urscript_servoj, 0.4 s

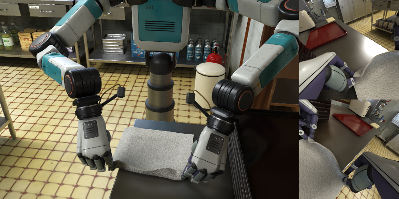R joints 62 30 -62 84 52 -65 36, 624 -65 821, -16 16 -98, 96 25 -11, 0, tips 17 38 123, 22 55 121, 6 36 87, -9 31 78, -18 32 70. L joints 93 41 -112 85 81 -32 55, 626 133 819, -15 -35 -92, -99 8 14, 0, tips 16 -39 122, 21 -56 121, 6 -34 79, -9 -30 71, -17 -31 63. Torso joints 360. Camera 1120 109 1321, -85 -12 -51, -14 99 0
servoj([1.0771, 0.5155, -1.0758, 1.4592, 0.9129, -1.1358, 0.6318]) # right
rq_move(255) # right
set_thumb([0.017, 0.038, 0.123]) # right
set_index([0.022, 0.055, 0.121]) # right
set_middle([0.006, 0.036, 0.087]) # right
set_ring([-0.009, 0.031, 0.078]) # right
set_little([-0.018, 0.032, 0.070]) # right
servoj([1.6150, 0.7179, -1.9605, 1.4780, 1.4051, -0.5575, 0.9514]) # left
rq_move(255) # left
set_thumb([0.016, -0.039, 0.122]) # left
set_index([0.021, -0.056, 0.121]) # left
set_middle([0.006, -0.034, 0.079]) # left
set_ring([-0.009, -0.030, 0.071]) # left
set_little([-0.017, -0.031, 0.063]) # left
set_torso([0.360])

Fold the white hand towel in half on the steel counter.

servoj([1.0761, 0.5162, -1.0759, 1.4613, 0.9101, -1.1348, 0.6349]) # right
set_thumb([0.016, 0.043, 0.121]) # right
set_index([0.020, 0.052, 0.120]) # right
set_little([-0.018, 0.033, 0.070]) # right
servoj([1.6156, 0.7192, -1.9624, 1.4829, 1.3834, -0.5538, 0.9677]) # left
rq_move(254) # left
set_thumb([0.016, -0.043, 0.121]) # left
set_index([0.021, -0.052, 0.121]) # left
set_ring([-0.009, -0.030, 0.070]) # left
